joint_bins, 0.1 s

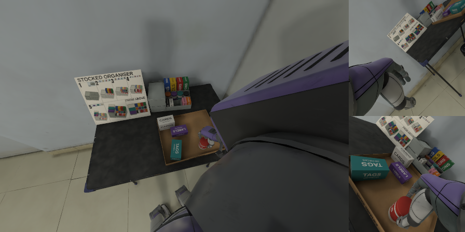R joints -47 52 2 123 1 -31 50, 185 -320 815, -1 0 -100, 100 3 -1, 33, tips 15 12 125, 15 75 126, 6 44 74, -10 40 66. L joints -32 20 52 104 90 -68 -86, 176 455 881, 27 3 -96, -81 54 -21, 40, tips 15 -19 124, 24 -74 125, 6 -75 125, -10 -40 66. Torso joints 532. Base. Head -35 55. Camera 72 -41 1417, 47 -33 -82, -57 -82 0

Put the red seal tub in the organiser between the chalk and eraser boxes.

128 128 128 128 128 128 128 80 128 125 127 128 130 128 128 128 128 128 128 128 128 128 128 128 128 128 128 106 128 128 128 128 128 128 128 128 128 128 128 128 128 128 128 128 128 128
